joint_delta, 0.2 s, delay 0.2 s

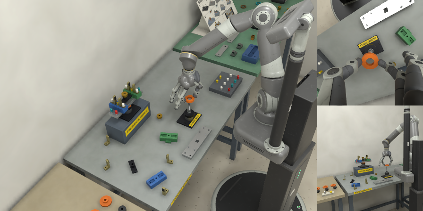R joints 40 22 63 122 -42 59 -48, 471 115 174, 0 -1 -100, 32 95 -1, 44, tips 0 -35 176, 30 98 175, 0 32 178, -30 95 176. Torso joints 784. Base. Camera -455 1213 1494, 53 -49 -69, -72 -69 -6

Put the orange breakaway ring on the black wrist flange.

R491508494503496487513485t500516495i500500500m500476493r500500500 B500500500
